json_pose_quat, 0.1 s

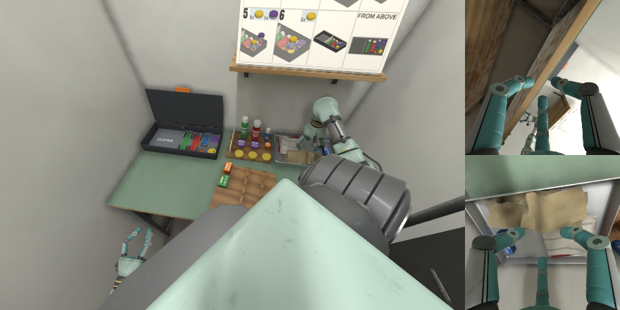R 223 -687 903, -2 -14 -99, 100 2 -2, 66, tips 0 -41 147, 36 20 146, -35 20 147. L 439 111 778, 66 -75 0, 66 58 49, 33, tips 0 25 147, 21 -12 147, -22 -12 147. Base. Head -42 52. Camera 79 -52 1504, 46 -41 -79, -67 -74 0
{"right": {"position": [0.223, -0.687, 0.903], "rotation": [0.042, 0.697, 0.714, -0.056], "gripper": 0.066, "thumb": [0.000, -0.041, 0.147], "index": [0.036, 0.020, 0.146], "middle": [-0.035, 0.020, 0.147]}, "left": {"position": [0.439, 0.111, 0.778], "rotation": [0.697, 0.444, 0.551, -0.120], "gripper": 0.033, "thumb": [0.000, 0.025, 0.147], "index": [0.021, -0.012, 0.147], "middle": [-0.022, -0.012, 0.147]}, "base": [0.000, 0.000, 0.000], "head": [-0.733, 0.908]}

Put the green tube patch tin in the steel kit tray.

{"right": {"position": [0.235, -0.659, 0.902], "rotation": [0.048, 0.653, 0.755, -0.040], "index": [0.036, 0.021, 0.146], "middle": [-0.036, 0.020, 0.147]}, "left": {"position": [0.439, 0.111, 0.777], "rotation": [0.697, 0.443, 0.551, -0.121]}}
